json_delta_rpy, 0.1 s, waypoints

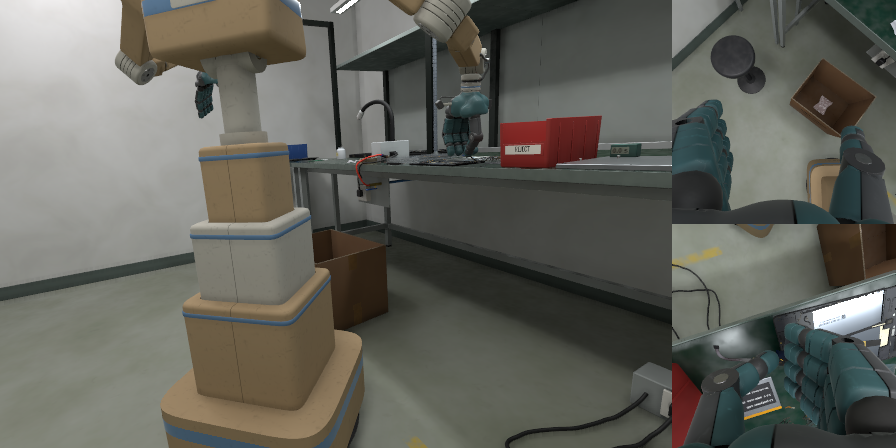R 424 -579 816, 14 7 -99, 87 46 16, 6, tips 0 -21 179, 43 11 183, 14 11 183, -14 11 183, -43 11 183. L 607 463 1064, 44 0 -90, -1 -100 0, 156, tips 0 97 180, 43 -93 183, 14 -93 183, -14 -93 183, -43 -93 183. Camera -862 -531 858, 93 31 -22, 30 -95 -7

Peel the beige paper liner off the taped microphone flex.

{"right": {"position": {"x": 2.0, "y": 0.4, "z": 5.4}, "rotation": {"roll": -0.2, "pitch": 0.0, "yaw": 0.3}, "grip": 0.00, "thumb": {"thumb_x": 0.0, "thumb_y": 3.8, "thumb_z": -0.9}, "index": {"index_x": 0.0, "index_y": -1.8, "index_z": -0.2}, "middle": {"middle_x": 0.0, "middle_y": -1.8, "middle_z": -0.2}, "ring": {"ring_x": 0.0, "ring_y": -1.8, "ring_z": -0.2}, "little": {"little_x": 0.0, "little_y": -1.8, "little_z": -0.2}}, "left": {"position": {"x": -0.7, "y": 0.7, "z": 0.1}, "rotation": {"roll": -0.1, "pitch": -0.2, "yaw": 0.0}, "index": {"index_x": 0.0, "index_y": -0.1, "index_z": 0.0}, "middle": {"middle_x": 0.0, "middle_y": -0.1, "middle_z": 0.0}, "ring": {"ring_x": 0.0, "ring_y": -0.1, "ring_z": 0.0}, "little": {"little_x": 0.0, "little_y": -0.1, "little_z": 0.0}}}
